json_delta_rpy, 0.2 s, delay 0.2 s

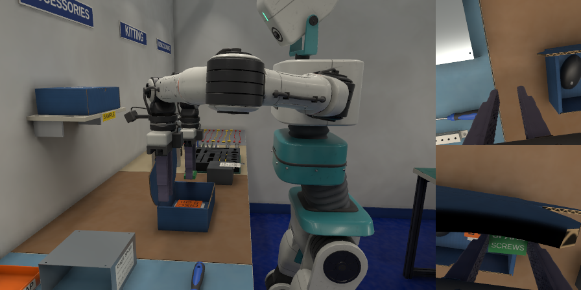R 421 -91 117, 0 -1 -100, 0 -100 1, 60. L 432 227 162, 0 -1 -100, 0 -100 1, 30. Base. Camera 244 946 449, 8 -97 -21, -100 -8 1

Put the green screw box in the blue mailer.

{"right": {"position": {"x": 0.6, "y": 5.4, "z": -48.1}, "rotation": {"roll": 0.0, "pitch": 0.0, "yaw": -0.2}, "grip": 0.45}}
